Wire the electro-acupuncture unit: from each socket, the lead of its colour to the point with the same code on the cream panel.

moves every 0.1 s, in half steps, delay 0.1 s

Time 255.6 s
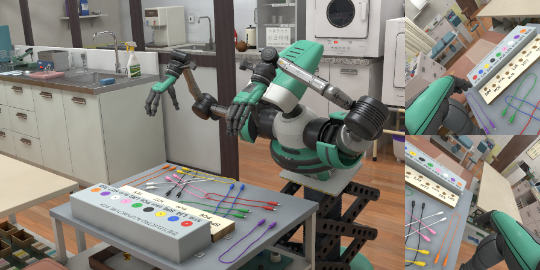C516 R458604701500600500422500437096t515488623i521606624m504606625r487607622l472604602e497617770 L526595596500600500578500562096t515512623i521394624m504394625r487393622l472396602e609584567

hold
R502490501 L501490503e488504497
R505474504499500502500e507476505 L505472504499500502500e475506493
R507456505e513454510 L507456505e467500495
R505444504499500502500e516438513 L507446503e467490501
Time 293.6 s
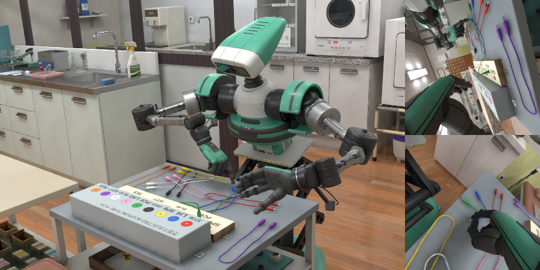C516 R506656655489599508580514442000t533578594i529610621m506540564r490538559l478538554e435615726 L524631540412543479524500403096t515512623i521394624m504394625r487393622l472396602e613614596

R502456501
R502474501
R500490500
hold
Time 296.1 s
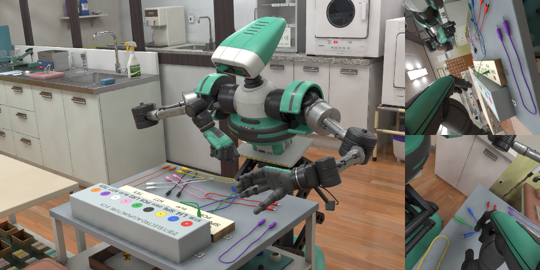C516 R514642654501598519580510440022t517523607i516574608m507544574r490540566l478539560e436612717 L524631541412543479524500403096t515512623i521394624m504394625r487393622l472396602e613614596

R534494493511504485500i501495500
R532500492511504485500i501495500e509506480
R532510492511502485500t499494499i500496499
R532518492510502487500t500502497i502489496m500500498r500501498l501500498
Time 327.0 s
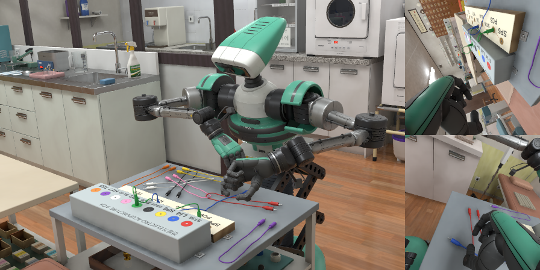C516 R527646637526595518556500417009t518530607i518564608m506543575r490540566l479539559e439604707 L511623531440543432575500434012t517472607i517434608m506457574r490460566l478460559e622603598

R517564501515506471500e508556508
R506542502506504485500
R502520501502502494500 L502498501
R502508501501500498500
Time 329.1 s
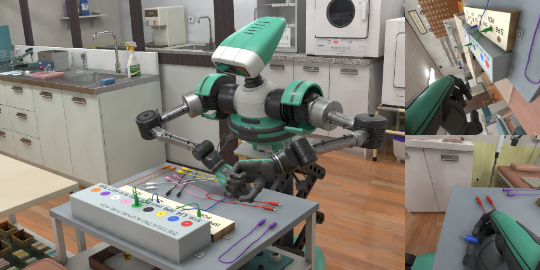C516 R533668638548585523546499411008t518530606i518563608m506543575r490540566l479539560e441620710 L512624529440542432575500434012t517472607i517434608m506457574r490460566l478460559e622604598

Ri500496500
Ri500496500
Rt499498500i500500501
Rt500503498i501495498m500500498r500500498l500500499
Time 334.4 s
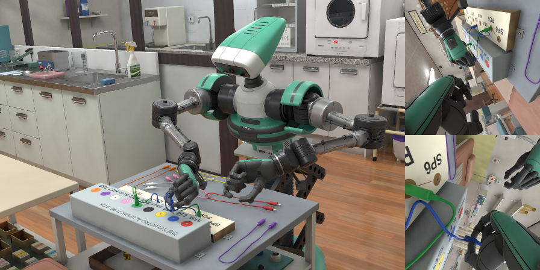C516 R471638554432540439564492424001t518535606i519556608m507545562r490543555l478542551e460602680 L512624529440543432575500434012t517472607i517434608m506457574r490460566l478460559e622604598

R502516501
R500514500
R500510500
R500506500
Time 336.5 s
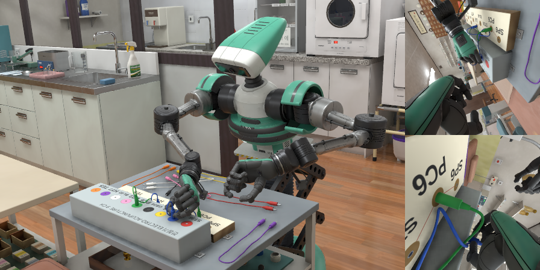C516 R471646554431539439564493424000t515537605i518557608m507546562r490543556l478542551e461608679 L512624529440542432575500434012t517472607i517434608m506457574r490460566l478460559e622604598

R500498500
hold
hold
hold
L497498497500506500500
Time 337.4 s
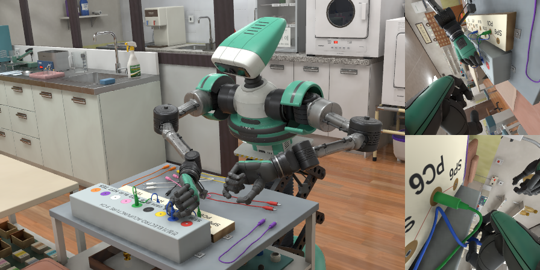C516 R471646554431539439564494424000t516536606i518558607m507544567r490542558l478540553e460607679 L510623527431542441565500424012t517472607i517434608m506457574r490460566l478460559e617605596

R514482513500502500500t501492502i499507500 L478496480500540500500
R526466520502504496500t501496500i500503501m500500502r500500502e494470504 L483498484500532500500e398502484
R536452527507508490500t500500499m500500503l500500501 L489500491500520500500e421500492
R549448532515514480500t500501499i500499500r500500502 L497502497501508498500
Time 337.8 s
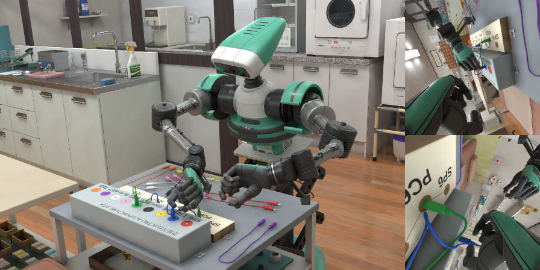C516 R475641558431541441562493422010t518529607i518565608m507543572r490541563l479539559e459604680 L505623524417542462542500409012t517472607i517434608m506457574r490460566l478460559e596607591

R561450540522522470500
R570460544525526463500r500499501
R574470545526528459500r500499501 L500500500500500500500
R577480549523530458500e528480481
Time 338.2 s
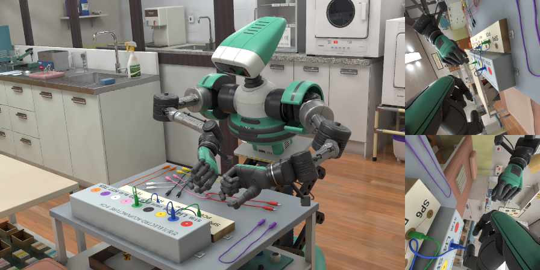C516 R488632567435564460547494412009t517530606i518564608m507543574r490541565l479539559e461595679 L505623524417543464540500408012t517472607i517434608m506457574r490460566l478460559e591606590

R580486552521530457500e528486481
R585490556517530455500e522498485
R588496558515530454500e517492490
R587504560511532455500e514484493
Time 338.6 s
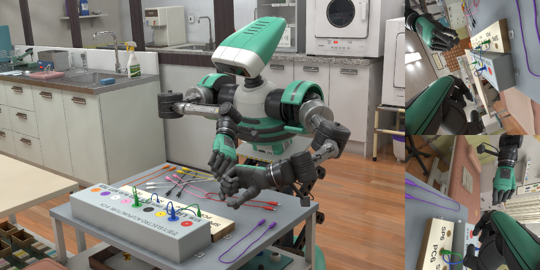C516 R507631580454587484525495403009t517530606i518564608m507543574r490540566l479539559e466593675 L505623524417542464540500408012t517472607i517434608m506457574r490460566l478460559e591606590

R586508559509532454500e510478498
R586516559505532452500e503494499
R584522558503530453500e497502501
R576532557501530452500e492510503
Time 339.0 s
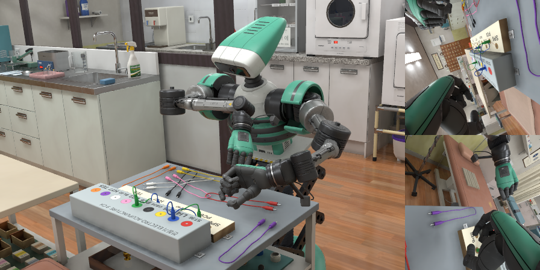C516 R526634593484599496501497400009t517530606i518564608m507543574r490540566l479539559e468590675 L505623524417542464540500408012t517472607i517434608m506457574r490460566l478460559e591606590

R571534553498532454500e489522504
R564544549494532454500e488544503
R557550544491532455500e487570505
R545556537489532454500e486582511
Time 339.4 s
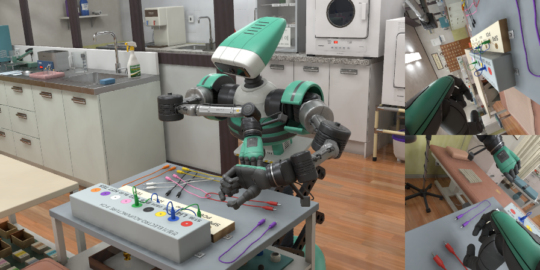C516 R542642604517598494477498403009t517530606i518564608m507543574r490540566l479539559e466595675 L505623524417543464540500408012t517472607i517434608m506457574r490460566l478460559e591606590

R535560530487532455500
R523562523486528461500
R515560515487524470500
R509546508491516481500
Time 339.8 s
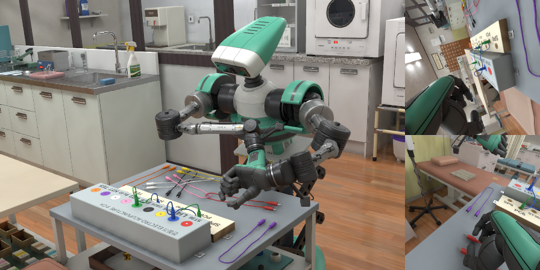C516 R550654610543588479456500410009t517530606i518564608m507543574r490540566l479539559e463612679 L505623524417543464540500408012t517472607i517434608m506457574r490460566l478460559e591606590

R505530504496506489500
R501514503
hold
hold
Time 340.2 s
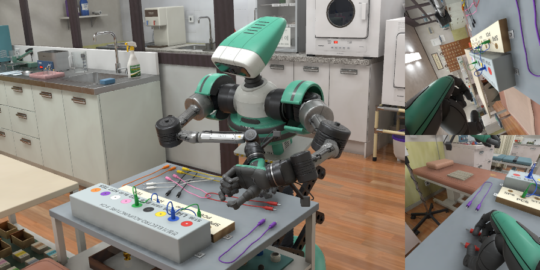C516 R551660610548584474452501413009t517530606i518564608m507543574r490540566l479539559e463620681 L505623524417543464540500408012t517472607i517434608m506457574r490460566l478460559e591606590

R501508503500502500500
R501518503502504501500e504504495
R501528503502504501500e506508496
R501532503e506512501
R501528503500502500500
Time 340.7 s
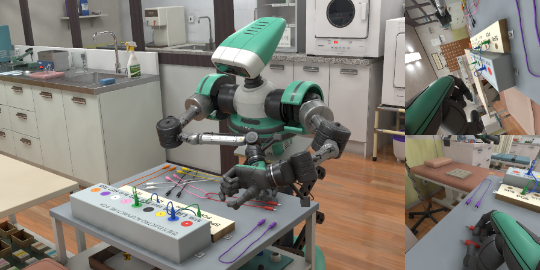C516 R551663611547584474450501414009t517530606i518564608m507543574r490540566l479539559e463621681 L505623524417543464540500408012t517472607i517434608m506457574r490460566l478460559e591606590

R501522503
R502514501
R500510500
hold
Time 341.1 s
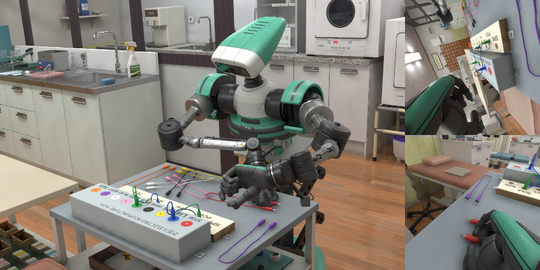C516 R552668611547584473449501414008t518530606i518564607m507543574r490540566l479539559e464623681 L505623524417542464540500408012t517472607i517434608m506457574r490460566l478460559e591606590

Ri500500501m499500501r499500501
hold
hold
Rt500502501i500499501
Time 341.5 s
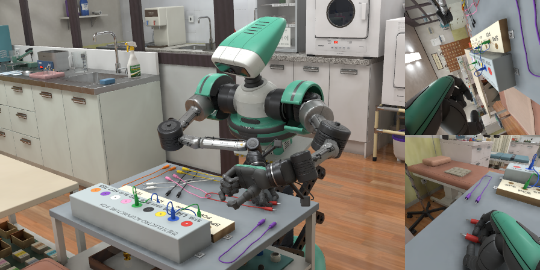C516 R551668611547584473449501414008t518530606i518563607m506543574r490540566l479539559e464623681 L505623524417543464540500408012t517472607i517434608m506457574r490460566l478460559e591606590

Rt499505501i500496501
hold
Ri500495500
Rt499502500i500495500
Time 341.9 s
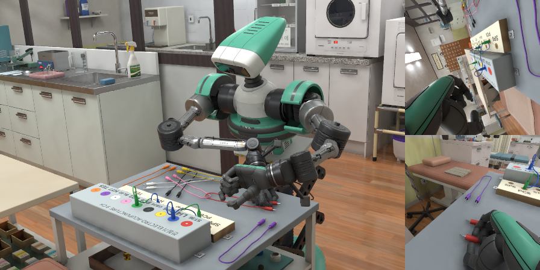C516 R551668611547584473449501414003t518534606i518560608m506543574r490540566l479539559e464623681 L505623524417543464540500408012t517472607i517434608m506457574r490460566l478460559e591606590

Ri499500500
Rt499499499i500498499r500500499
Rt500505496i501494496m500500498r500500497l500500498
Rt500510494i502489494m501500497l501500497
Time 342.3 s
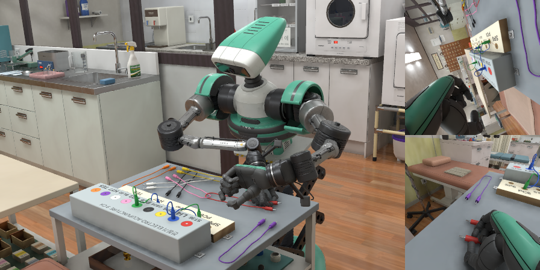C516 R552668611547584473449501414001t518535606i518559607m506543574r490540566l479539559e464623681 L505623524417542464540500408012t517472607i517434608m506457574r490460566l478460559e591606590

Rt501511494i502489494m501500497r500500497
Rt501512495i502489495m500500497r501500497l501501497
Ri502489495m500500497
Rt501512494m500500497r500500497l501501498
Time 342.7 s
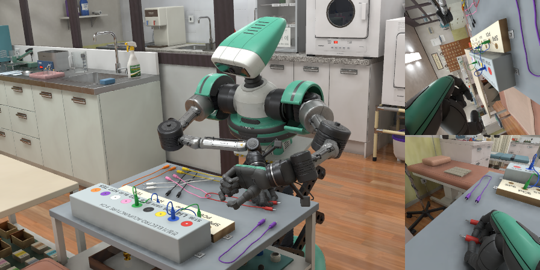C516 R551668611547584473449501414000t518536605i519557606m507543571r490540563l479539556e464623681 L505623524417543464540500408012t517472607i517434608m506457574r490460566l478460559e591606590

Rm500500497r500500497l500500498
R502502501
R502492501m500500497r500501497l500500498
R502480501
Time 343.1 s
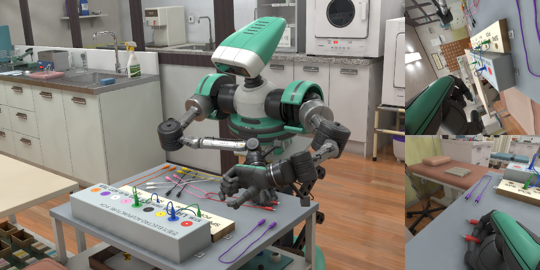C516 R551668611547584473449501414000t518536605i519557606m507543567r490540559l479540554e464623681 L505623524417543464540500408012t517472607i517434608m506457574r490460566l478460559e591606590

R502468501t501510494i502490495m500500497l500501498
R501462503t500506497i501493497m500501498r500501498e498480495
R499468502t500504498i501495498e498480495
R500476500m500501499r500501499l500501499e498486495
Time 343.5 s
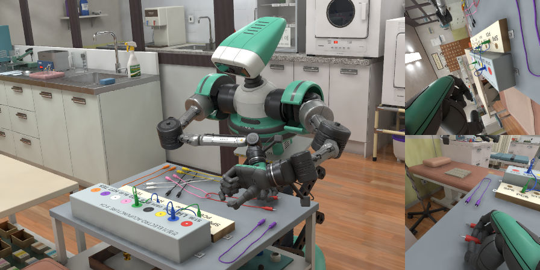C516 R552663611547584473449501414000t518536606i519557607m507543564r490541557l478541552e464621681 L505623524417542464540500408012t517472607i517434608m506457574r490460566l478460559e591606590

R500486500m500501499r499502499
R500494500
hold
hold
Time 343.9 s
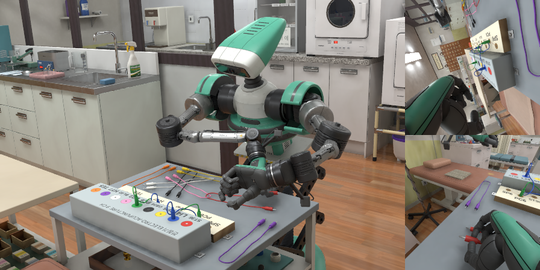C516 R552659611547584474449501414001t518535606i519557607m507545563r490543556l478542551e463619680 L505623524417543464540500408012t517472607i517434608m506457574r490460566l478460559e591606590

R492490503
R483474510
R466452518500498500500
R454434526500496500500e453464532
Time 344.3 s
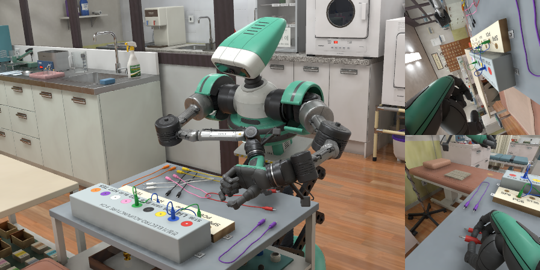C516 R550657612547584473449501414001t518535606i519557607m507545562r490543556l478542551e462618681 L505623524417542464540500408012t517472607i517434608m506457574r490460566l478460559e591606590

R441416531500494500500t501506497e444452543
R435404535500492500500t501508497i501493497e440450553
R431402538500492500500t501509496i501492496e441454560
R431402538500492500500t501510495i501491495e447456566
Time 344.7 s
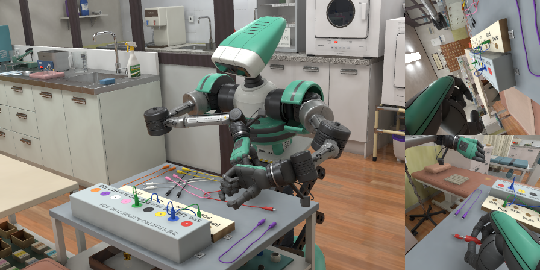C516 R538640618548584475452501412001t518535606i519557607m507545562r490543556l478542551e450609690 L505623524417542464540500408012t517472607i517434608m506457574r490460566l478460559e591606590

R431400538502490501500t501511494i502490494e452456571
R432400540502488501500t501512493i502488493e457460573
R434402541500488500500e464466574
R435400539501488498500t502514493i501488493
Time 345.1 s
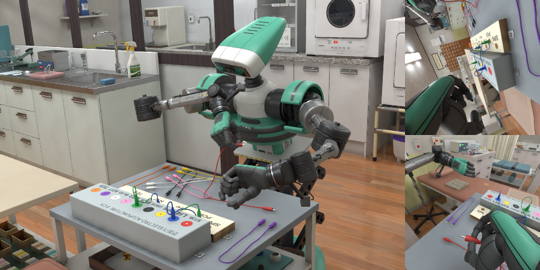C516 R523619627549584478458501409000t518536606i520556607m507545562r490543556l478542551e440600705 L505623524417542464540500408012t517472607i517434608m506457574r490460566l478460559e591606590

R445396535503488499500
R458390527502488501500
R474384519500488500500
R488378512500488500500e511446490
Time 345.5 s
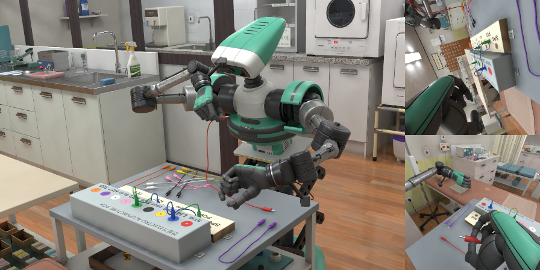C516 R511597634550584482466501406000t518536606i520556607m507545562r490543556l478542551e436593716 L505623524417542464540500408012t517472607i517434608m506457574r490460566l478460559e591606590

R499376508500488500500t503512494i502490495e518438479
R503374508500490500500t503513493i502489494
R504374506500490500500t503514492i501488493
R504374506500490500500i497488492
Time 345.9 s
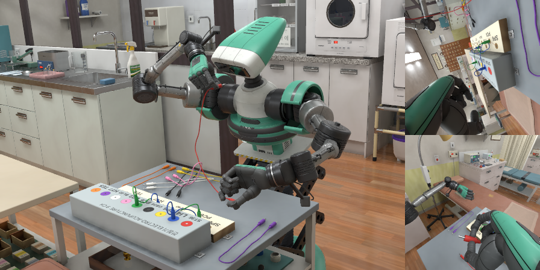C516 R510570636552585486474500404000t519536606i524556608m507545562r490543556l478542551e439581712 L505623524417542464540500408012t517472607i517434608m506457574r490460566l478460559e591606590

R502376505500490500500
R502376505500492500500
R504376506501492498500
R507376505499492497500e562422488
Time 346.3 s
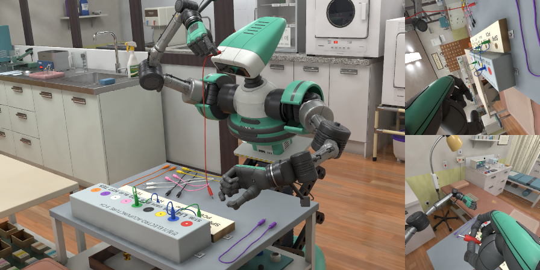C516 R510543637552585490481501402000t519536606i522556608m507545562r490543556l478542551e448566705 L505623524417543464540500408012t517472607i517434608m506457574r490460566l478460559e591606590

R516382498498492499500e576418490
R530390491500492500500e593414497
R548406479500494500500e610422493
R564424469498496499500e623434488
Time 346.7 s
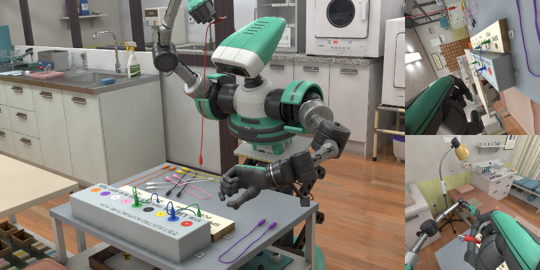C516 R513518637553585494487501401000t519536606i522556608m507545562r490543556l478542551e465548703 L505623524417543464540500408012t517472607i517434608m506457574r490460566l478460559e591606590

R577456457e620456484
R584480452498500499500e613470486
R556492466e574486491
R521496487e527496499
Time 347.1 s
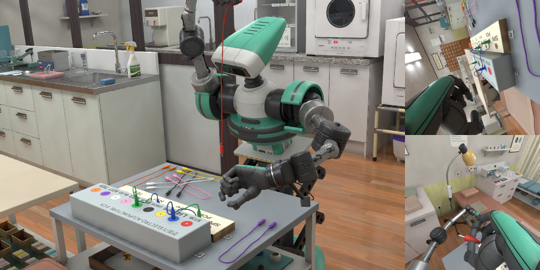C516 R529507629553585495490501401000t519536606i522556608m507545562r490543556l478542551e491538700 L505623524417543464540500408012t517472607i517434608m506457574r490460566l478460559e591606590

Rt503513493i499488493
Rt502508496i498492496
Rt501506497i498494497
R502498501i500495497
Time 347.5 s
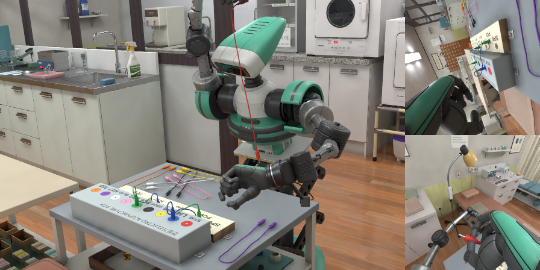C516 R532507627553584495490500401000t520536606i520556608m507545562r490543556l478542551e495537700 L505623524417543464540500408012t517472607i517434608m506457574r490460566l478460559e591606590

Ri501495498
hold
hold
hold
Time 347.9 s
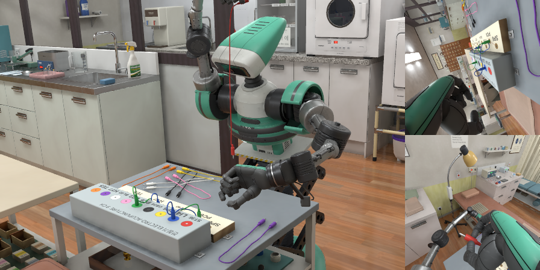C516 R532507627553584495489500401000t520535606i519557608m507545562r490543556l478542551e495537700 L505623524417542464540500408012t517472607i517434608m506457574r490460566l478460559e591606590

hold
hold
R531526483
R558556466
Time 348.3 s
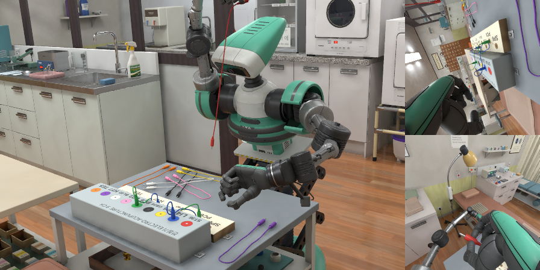C516 R532507627553584495489500401000t520535606i519557608m507545562r490543556l478542551e495537700 L505623524417543464540500408012t517472607i517434608m506457574r490460566l478460559e591606590

R555582463e435526489
R534598471t500507497i501493496e419532495
R512614481499500502500t501509496i502491495e415540496
R498620484499500506500t501510495i502490494e425542496
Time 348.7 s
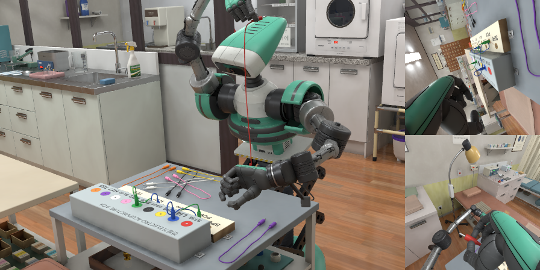C516 R543523620553585495490501401000t520535606i518557608m507545562r490543556l478542551e482542697 L505623524417542464540500408012t517472607i517434608m506457574r490460566l478460559e591606590

R487618479501500513500t501512494i502489493e445536496
R478614475501498522500t501513493i502488492e461530494
R467608470502498531500i503487492e477522492
R455602468502498540500t500511494i502489493e491514492
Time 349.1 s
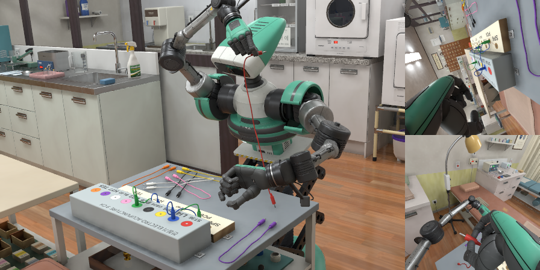C516 R540549616545589495490500400000t520536606i519556608m507545562r490543556l478542551e469550696 L505623524417543464540500408012t517472607i517434608m506457574r490460566l478460559e591606590

R446598464502498546500t501512493i502488492e498510490
R442596462503498549500t501513493e506508487
R441594461502500551500e510504487
R439594460501500553500
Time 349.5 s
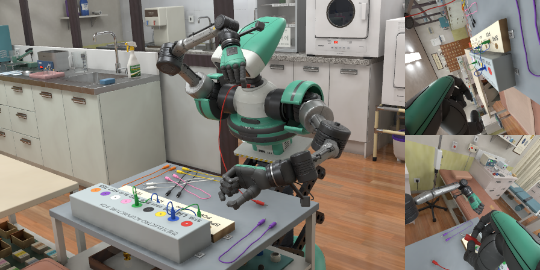C516 R526574607510599498492498400000t520536606i519556608m507545562r490543556l478542551e469553693 L505623524417543464540500408012t517472607i517434608m506457574r490460566l478460559e591606590

R439592460501498553500
R439594460501498553500
R436592461501498553500e520506478
R433592462501500553500e522506479
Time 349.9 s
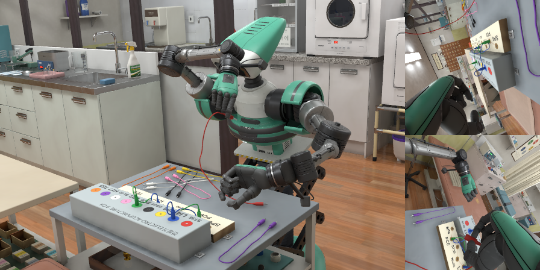C516 R513592600476597499494497400000t520536606i519556608m507545562r490543556l478542551e470555690 L505623524417542464540500408012t517472607i517434608m506457574r490460566l478460559e591606590

R431590463499500552500e512528468
R430592465498500549500e492562457
R427596466498500549500e481588453
R430600465500500550500e484600452
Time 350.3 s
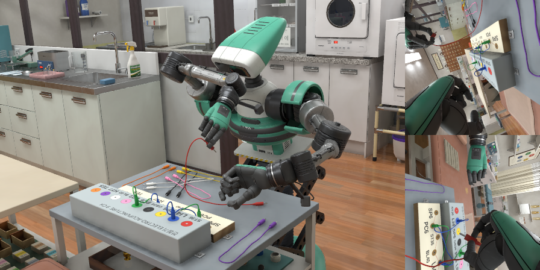C516 R496612592442581499496496400000t520536606i519556608m507545562r490543556l478542551e472562683 L505623524417542464540500408012t517472607i517434608m506457574r490460566l478460559e591606590

R436602468497500551500e492608457
R441604470498500549500e496618463
R451594472498500540500e502612475
R461590479497500532500e505608483 L501500503
